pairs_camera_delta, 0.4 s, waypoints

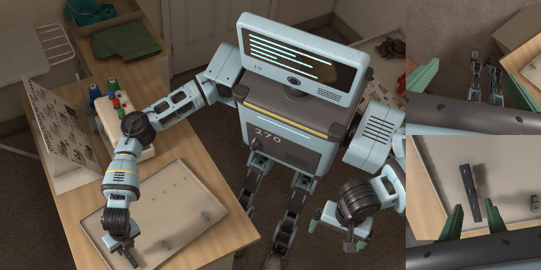R -260 381 1418, -1 62 79, 78 -49 39, 35. L 343 267 1093, -2 61 79, -90 -36 25, 110. Base. Camera 1430, 1 -61 -79

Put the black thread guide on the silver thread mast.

R: position x=-2 y=+29 z=+33 rotation rx=+0.0 ry=+0.3 rz=+0.4 | L: position x=+0 y=+0 z=+0
